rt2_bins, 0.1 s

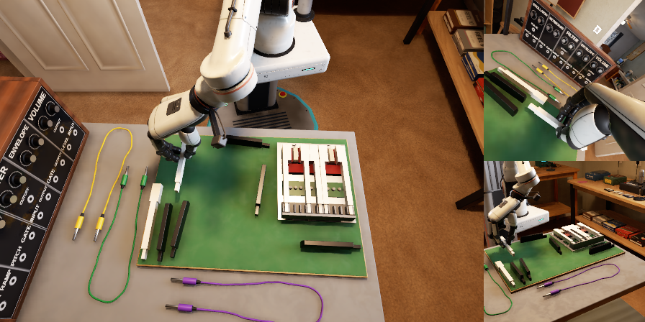R 507 -357 932, -1 -2 -100, -23 -97 2, 7, tips 22 53 176, 34 81 178, 9 81 178, -14 58 82, -31 59 74. Camera 894 -259 1545, -47 7 -88, 20 98 -3

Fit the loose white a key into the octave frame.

0 134 143 131 128 128 128 255 128 128 128 128 128 128 128 128 128 128 129 127 128 129 127
